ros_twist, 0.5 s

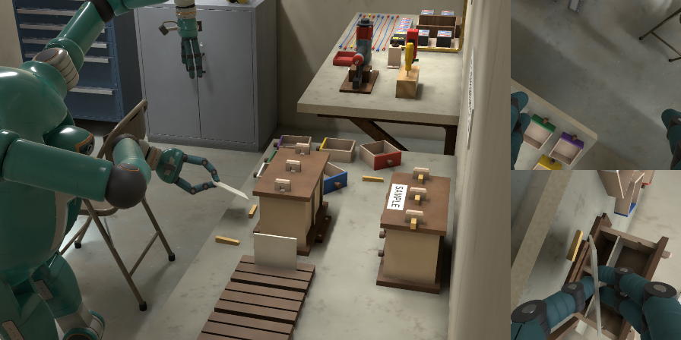R 472 87 97, 91 9 -41, 35 38 86, 0, tips 0 -8 144, 12 7 146, -12 7 146. L 352 465 284, 0 0 -100, -41 91 0, 126, tips 0 75 145, 12 -74 147, -12 -74 147. Base. Camera 763 -1442 885, -10 89 -44, 99 11 -2

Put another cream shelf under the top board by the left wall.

right_twist: {linear: {x: 0.091, y: 0.081, z: 0.018}, angular: {x: 0.52, y: -0.83, z: -0.70}}
right_gripper: {position: 0.000}
right_thumb: {thumb_x: 0.000, thumb_y: 0.000, thumb_z: 0.000}
right_index: {index_x: 0.000, index_y: 0.000, index_z: 0.000}
right_middle: {middle_x: 0.000, middle_y: 0.000, middle_z: 0.000}
left_twist: {linear: {x: 0.000, y: 0.000, z: 0.000}, angular: {x: 0.00, y: 0.00, z: 0.00}}
left_gripper: {position: 0.126}
left_thumb: {thumb_x: 0.000, thumb_y: 0.000, thumb_z: 0.000}
left_index: {index_x: 0.000, index_y: 0.000, index_z: 0.000}
left_middle: {middle_x: 0.000, middle_y: 0.000, middle_z: 0.000}
cmd_vel: {linear: {x: 0.000, y: 0.000}, angular: {z: 0.000}}
